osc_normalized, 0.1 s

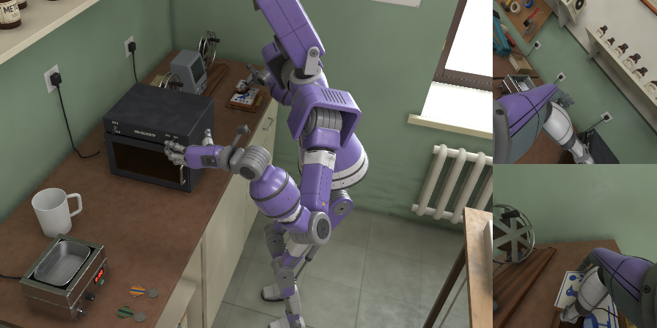R 135 -661 49, 58 -35 -73, -51 -86 1, 51, tips 15 2 125, 14 91 126, 6 45 62, -10 43 56. L 437 256 421, 27 -95 -17, -95 -29 11, 96, tips 15 12 123, 21 -106 124, 4 -106 125, -13 -107 122. Base. Camera 470 1321 1205, -14 -76 -63, -99 15 4

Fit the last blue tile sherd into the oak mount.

[-0.002, -0.001, -0.019, 0.000, 0.000, 0.000, 0.25, 0.000, 0.000, 0.000, 0.000, 0.000, 0.000, 0.000, 0.000, 0.000, 0.000, 0.000, 0.000, 0.000, 0.000, 0.000, 0.000, 0.000, 0.000, -1.00, 0.000, 0.000, 0.000, 0.000, 0.000, 0.000, 0.000, 0.000, 0.000, 0.000, 0.000, 0.000, 0.000, 0.000, 0.000]
